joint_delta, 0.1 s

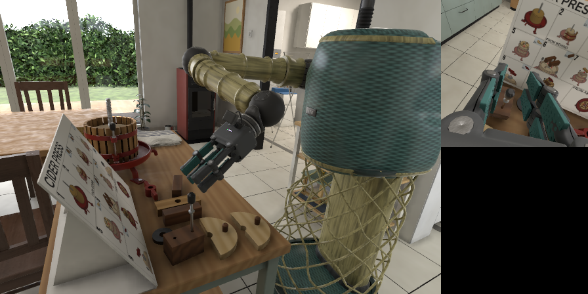R joints 95 4 81 109 34 79 95, 688 314 991, 78 29 -55, 35 -94 0, 34. Torso joints 619. Camera 784 795 1239, -27 -90 -35, -96 27 4

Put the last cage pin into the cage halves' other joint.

R498500498497497497500500
